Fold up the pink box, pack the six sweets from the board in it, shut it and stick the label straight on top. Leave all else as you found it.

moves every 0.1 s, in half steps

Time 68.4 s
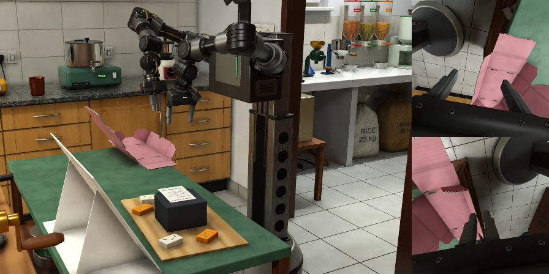C514 R443618797513597479587499549022e419521866 L471615739489597521412500453084e528530690

R469562411519502512540 L472528486503500501500
R464556415519502512534e545530366 L446554478505500502500
R448542416519502512500 L431570471508500504500
R436536418519500512500 L424572465508500504500
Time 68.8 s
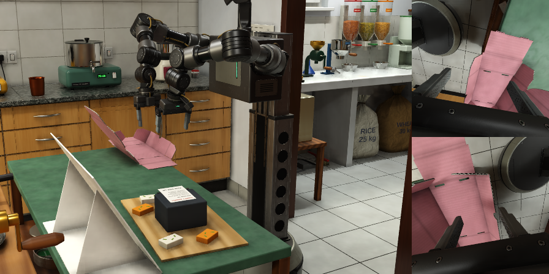C514 R435629780505600493588499548070e427528838 L462624735487596524412500453110e522537690

R444550435514500510500 L420558464506498504500
R460574457e520582440 L411542469506498504500
R476586481501500504500e498594471 L404530474506498504500
R489582498e495584485 L407530475504500505500
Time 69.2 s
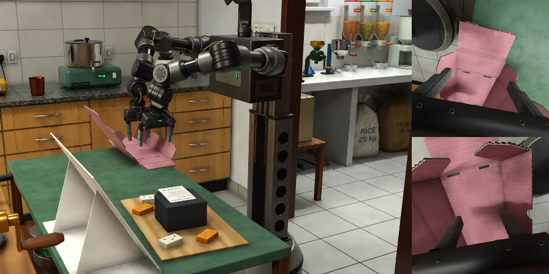C514 R427640770501600500588499548070e433543825 L447633728486595528412501452110e512546695

R496560501 L435556484
R500538500 L475580494
R502522499 L511558513501498502500
R502516499 L534518526501498502495e523506480
